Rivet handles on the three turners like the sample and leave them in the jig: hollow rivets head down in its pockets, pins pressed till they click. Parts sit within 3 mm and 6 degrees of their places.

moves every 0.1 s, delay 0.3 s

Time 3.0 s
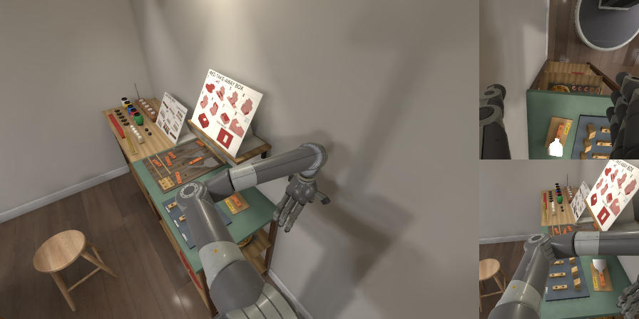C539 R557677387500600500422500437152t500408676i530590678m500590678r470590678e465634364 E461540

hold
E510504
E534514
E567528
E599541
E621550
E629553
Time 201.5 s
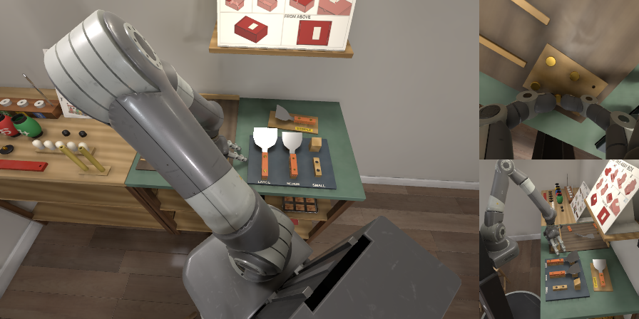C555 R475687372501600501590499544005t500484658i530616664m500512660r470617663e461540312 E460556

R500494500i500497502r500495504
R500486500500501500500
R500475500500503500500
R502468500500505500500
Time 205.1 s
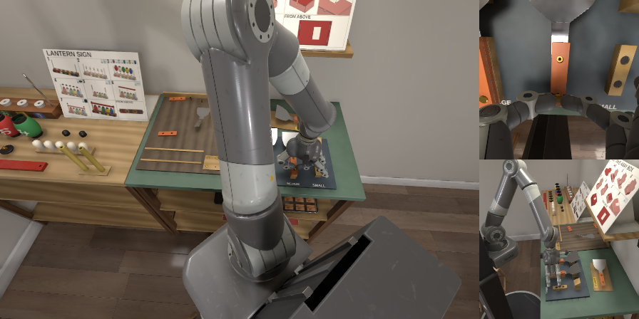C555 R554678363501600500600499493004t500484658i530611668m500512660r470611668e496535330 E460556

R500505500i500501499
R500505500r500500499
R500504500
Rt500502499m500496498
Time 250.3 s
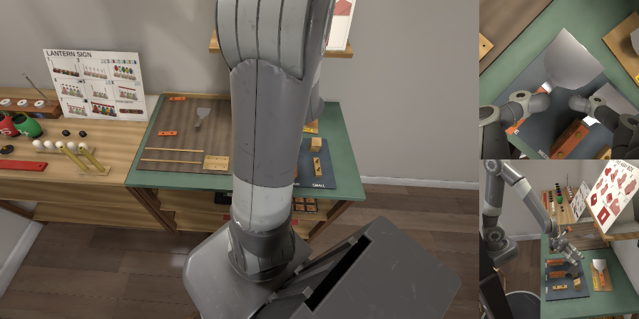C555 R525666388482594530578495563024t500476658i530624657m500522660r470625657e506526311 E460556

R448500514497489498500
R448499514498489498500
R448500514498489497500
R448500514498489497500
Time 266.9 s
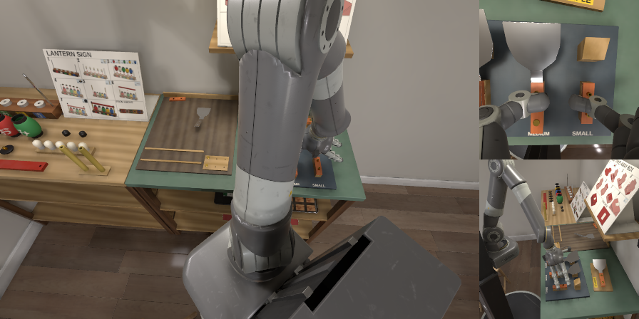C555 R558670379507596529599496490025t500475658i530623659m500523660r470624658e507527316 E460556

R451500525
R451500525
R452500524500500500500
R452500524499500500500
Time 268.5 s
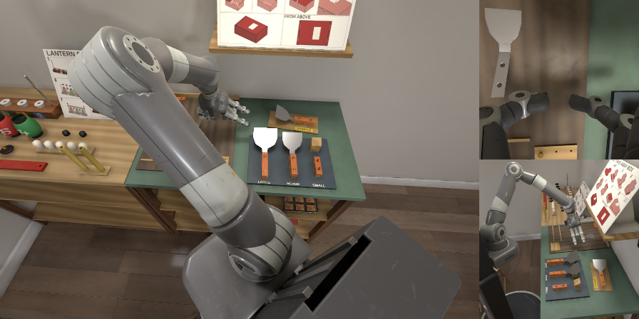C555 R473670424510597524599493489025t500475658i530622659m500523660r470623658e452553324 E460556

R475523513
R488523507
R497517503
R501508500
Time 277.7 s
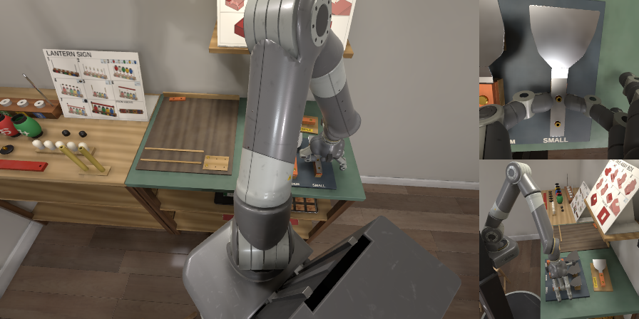C555 R579682375509598517599492491014t500480658i530594677m500517661r470593676e517537336 E460556

Rt500499500m500499500
Rt500498500m500502500
Rt500497500m500503500
Rt500494500i500506497m500507500r500506498
Rt500496500i500517491m500506499r500518491
Ri500523486m500504499r500517490
Ri500521486r500516490
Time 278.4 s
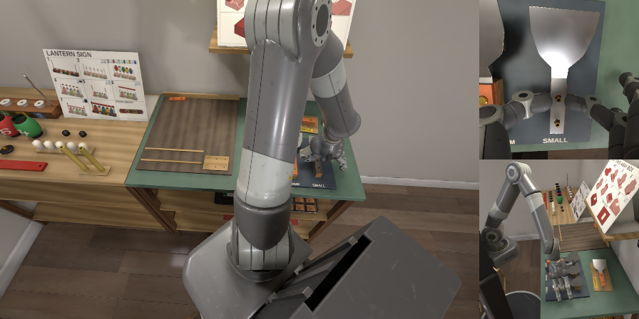C555 R579682375509598517599492491018t500478658i530594677m500519661r470594676e517537336 E460556

Ri500514490r500515489
Ri500508493r500513491
hold
R500499500i500503497r500504497
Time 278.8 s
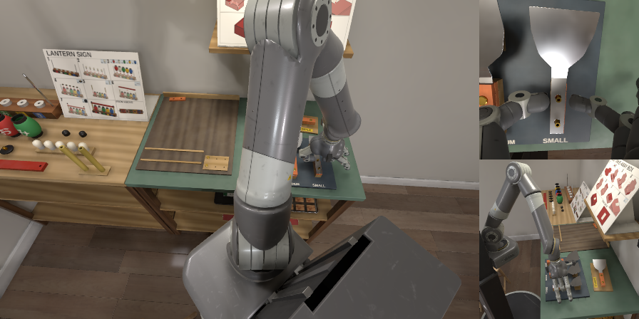C555 R579682375509598517599492491026t500474658i530618662m500524660r470613665e517537336 E460556

R500494500t500492500i500503497m500508500
R500488500t500487505i500503497m500516509
R500481500t500482514i500503497m500518515
R499475500501501500500t500482517i500503497m500514514
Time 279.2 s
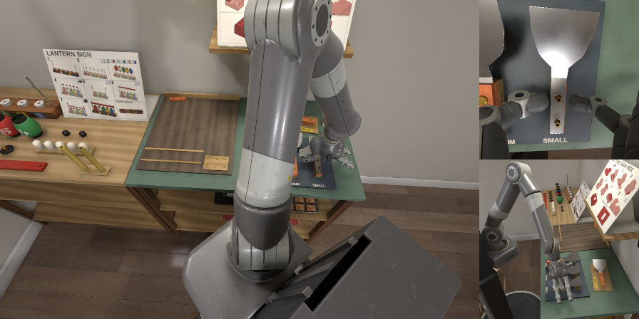C555 R579681375509598517599492491027t500474658i530620661m500524660r470624657e516537335 E460556

R493470504i500503497m500510509
R481469510502501500500t500493506i500503497m500506504
R469476517502502500500i500504497m500503502
R460488522502502500500i500505496
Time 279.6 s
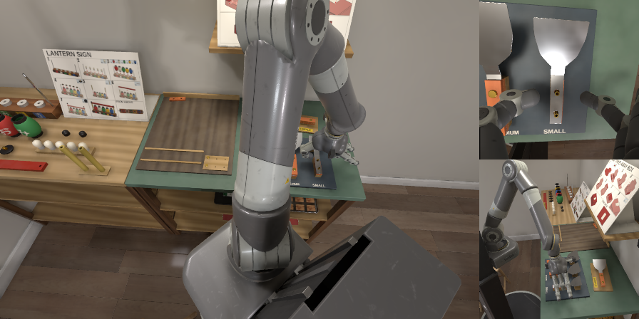C555 R579672375509598518599492490066t500455672i530618663m500544675r470625657e511532327 E460556

R455496525502501499500
R454500526502501499500t500500499i500505496e473502497
R455500525502501500500i500505496e474504500
R455500525502501500500e475504500
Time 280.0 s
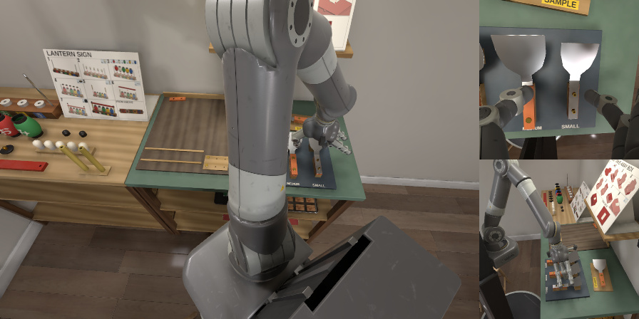C555 R564663383510597521599492487076t500449676i530619662m500549678r470625657e501529320 E460556

R455500525502501500500e475505500
R454500525503501500500e474507500
R454500526
R455500525502500500500
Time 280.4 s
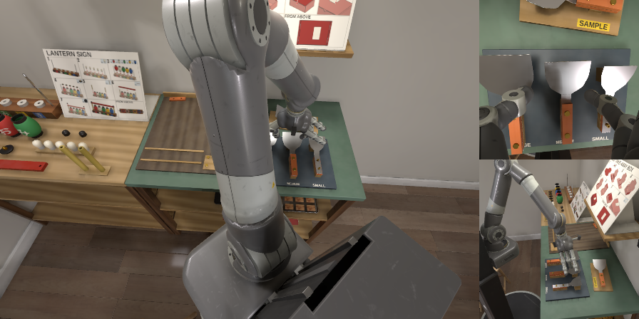C555 R544663394512596523599491485076t500450675i530624658m500549678r470625657e489531320 E460556

R455500525503501500500
R455500525503501501500
R455500525503501501500
R455500525503501500500
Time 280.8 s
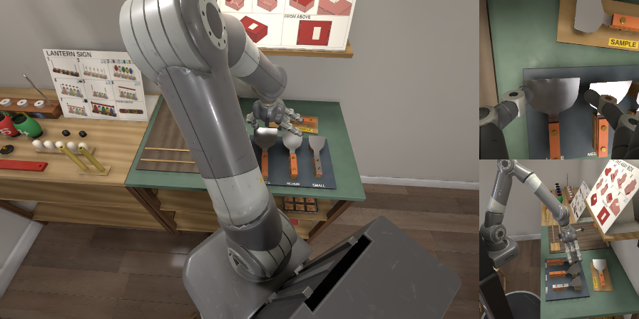C555 R524663406513596526598491484076t500450675i530625657m500549678r470625657e476536320 E460556

R455500525503501500500
R455500525502501500500
R455500526502501500500
R455500526503501500500
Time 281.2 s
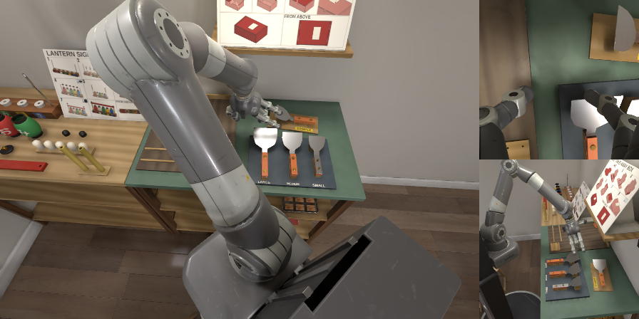C555 R504663417513594530598492481076t500450675i530625657m500549678r470625657e463543321 E460556

R455500525503501500500
R455500524503501500500
R455500525503501500500
R455500525503501500500
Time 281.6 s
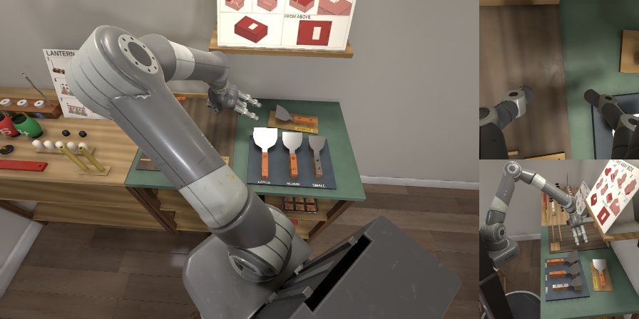C555 R484663429515593533597492479076t500450675i530625657m500549678r470625657e451553322 E460556

R455500526
R455500525503500500500
R456501526503501500500
R456502526503501500500
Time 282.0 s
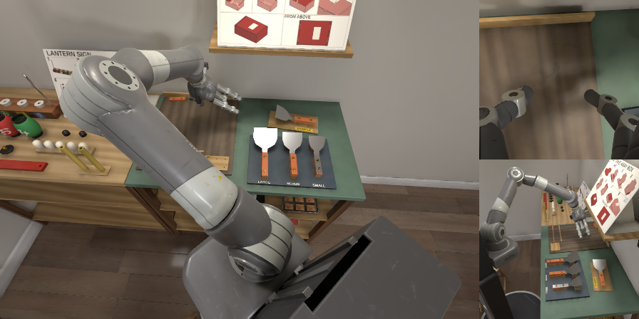C555 R462663441516592536597492476076t500450675i530625657m500549678r470625657e442564325 E460556

R459506528503501501500
R464513531503501501500
R475522531503501500500
R489530528503501500500
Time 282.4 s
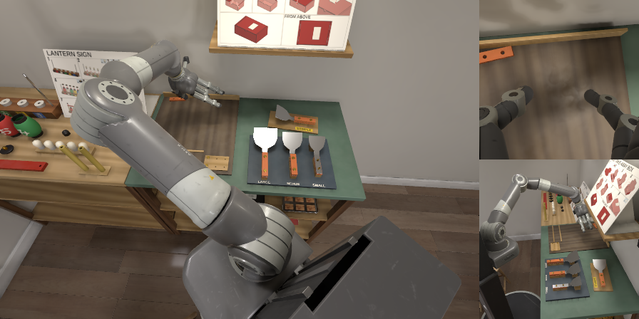C555 R445664452517591538596493475076t500450675i530625657m500549678r470625657e436578331 E460556

R499528522503500501500
R502520513
R502511505
hold
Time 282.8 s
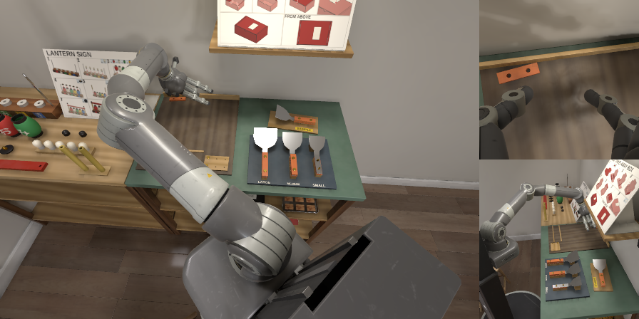C555 R436675464519589541596493472076t500450675i530625657m500548678r470625657e437593341 E460556

hold
hold
R500500500
hold
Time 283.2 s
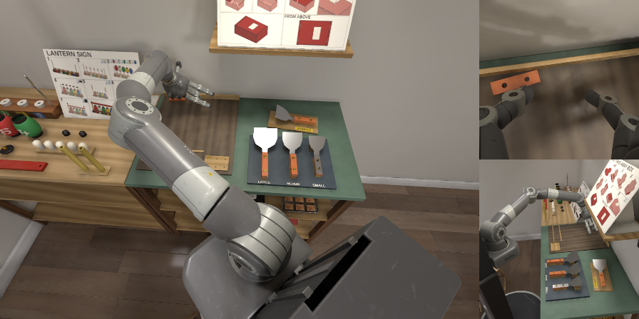C555 R436679466518589542596494473076t500450675i530625657m500548678r470625657e438595342 E460556

hold
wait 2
R502502506
R503504512
R504507514
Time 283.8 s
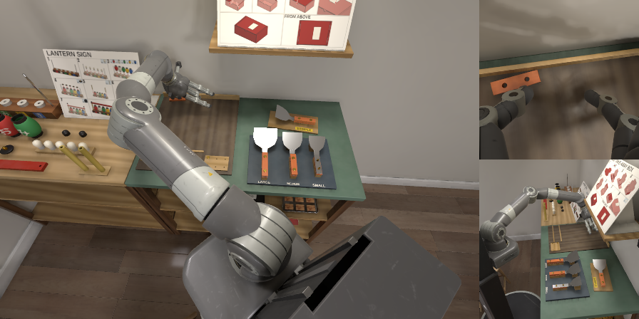C555 R436679466517589542596494473076t500450675i530625657m500548678r470625657e438595342 E460556

R503507512
R501507506
R501507502
hold
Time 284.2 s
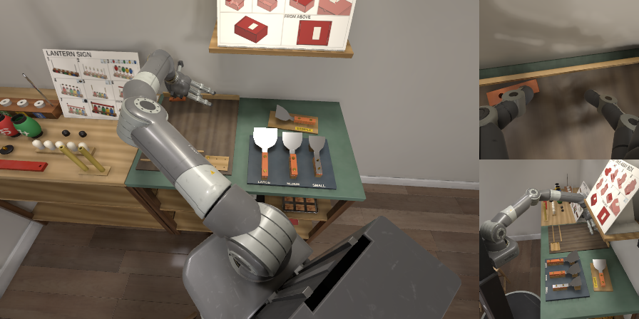C555 R437681472518589542596494473076t500450675i530625657m500548678r470625657e441599347 E460556

R500501500
R500500497
R501500493
R502500486
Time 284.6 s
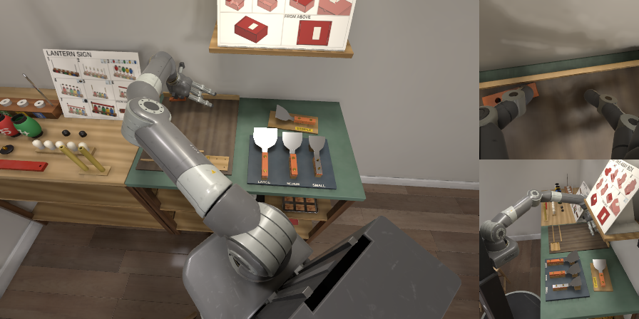C555 R438683472517589542596494473076t500450675i530625657m500548678r470625657e441600348 E460556

R504500481t500500501
R505500477
R505500474
R505500472
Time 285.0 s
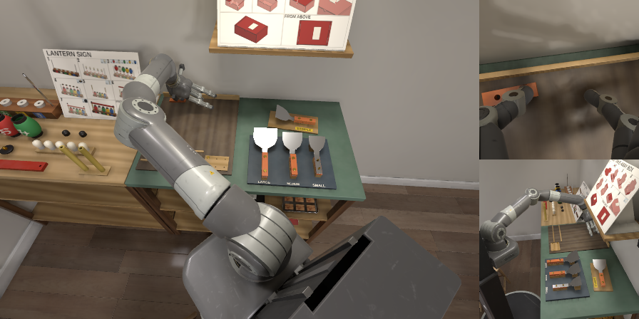C555 R438684467517589542596494473076t500449675i530625657m500548678r470625657e438596343 E460556

R505500472
R506500472
R506500473499501499500e491490478
R505500474
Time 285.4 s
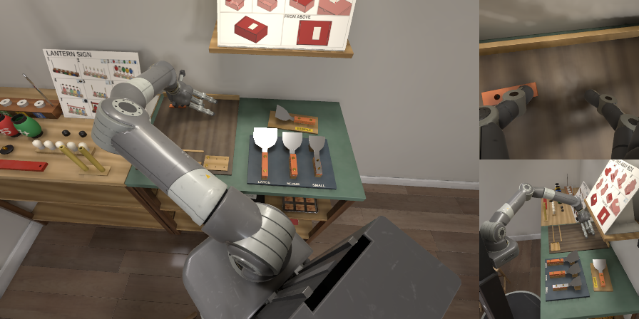C555 R441683455517589543596495473076t500449676i530625657m500548678r470625657e433588333 E460556

R504500477
R504500482t500500499
R503501488
R501501494
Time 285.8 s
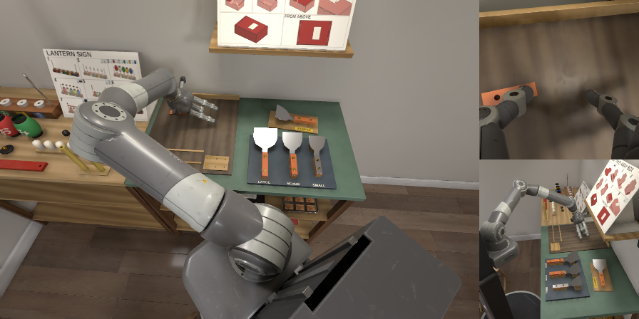C555 R443683444518589542596494472076t500449676i530625657m500548678r470625657e430582324 E460556

hold
R500500500
hold
hold
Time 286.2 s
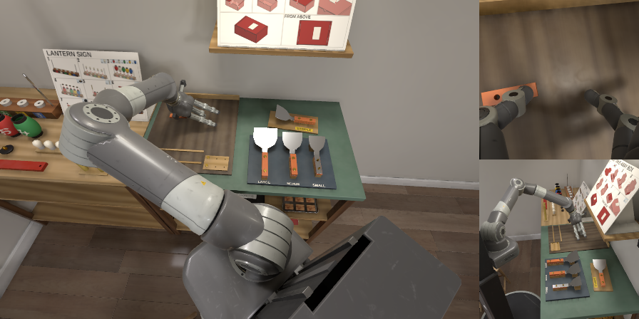C555 R444683440518589542596494472076t500449675i530625657m500548678r470625657e430581321 E460556

R501500497
R502500492t500500501
R503500487
R503500485
R502500486
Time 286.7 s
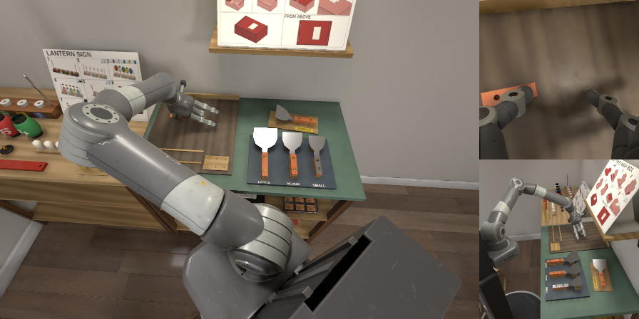C555 R444683439518589542596494472076t500449675i530625657m500548678r470625657e430580320 E460556

R502500489
R502500494
hold
hold
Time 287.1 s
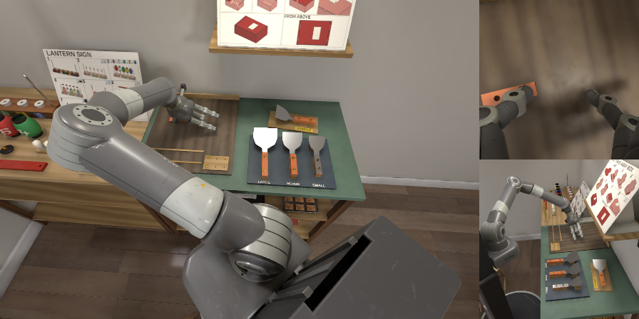C555 R445683433518589542596494472076t500449676i530625657m500548678r470625657e429577316 E460556

R500498500
R500495500500499500500t500504497m500496496
R500492501499494500500t500510490m500488485
R500492501497489500500t500512484m500487483
R501495500496485501500t500511484m500489487
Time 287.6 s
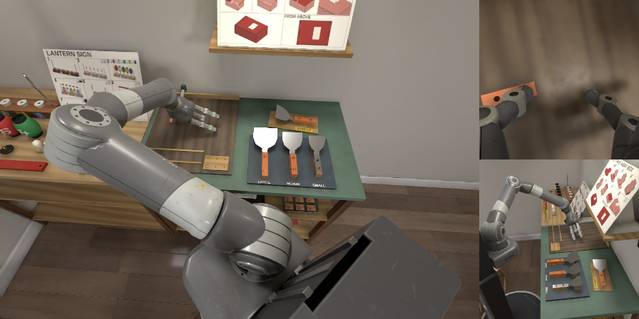C555 R445683432518589542596494472076t500449676i530625657m500548678r470625657e430576315 E460556

R500498501496484501500t500509490m500490495
R498498501496483501500t500506495m500490499
R496498502495483500500m500494499
R495498502495483500500t500502500m500494499
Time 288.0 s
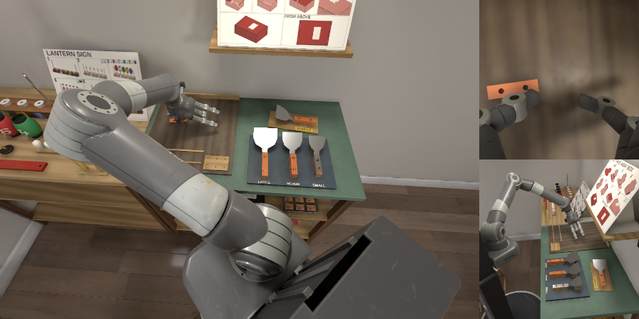C555 R445680432510591541599493490047t500463661i530625657m500533661r470625657e438566320 E460556

R494499503495483500500t500505502m500497500
R492498503496483500500t500504501m500501500
R492499503496483499500t500506499i500498502m500496498r500499501
R491499503496483499500t500503500i500500499m500499500r500500499
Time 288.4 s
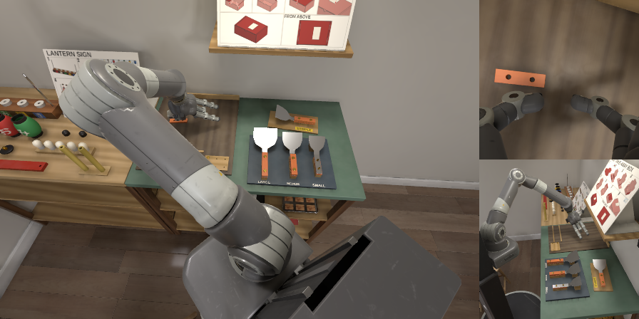C555 R443680433500593536598493517033t500468657i530625657m500524660r470625657e447560327 E460556

R491500503496483499500t500502499i500499501m500494498r500499501
R492500503496483499500t500508497i500496503m500486494r500497503
R493500503496483498500t500501500i500502498m500498500r500502498
R493500503496483498500t500500501i500504496m500505503r500503497
